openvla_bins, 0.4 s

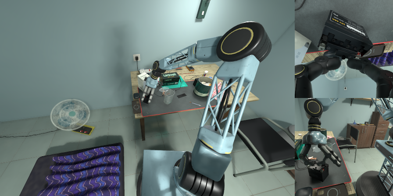R -14 -53 914, -38 64 66, -3 71 -71, 11, tips 0 -18 158, 30 124 157, 0 16 160, -30 123 158. Base. Head 2 48. Camera 1497, 0 -67 -74

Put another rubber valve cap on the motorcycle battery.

127 132 132 128 128 128 19 128 128 128 128 128 128 128 128 128 128 128 128 128 128 128 128 128
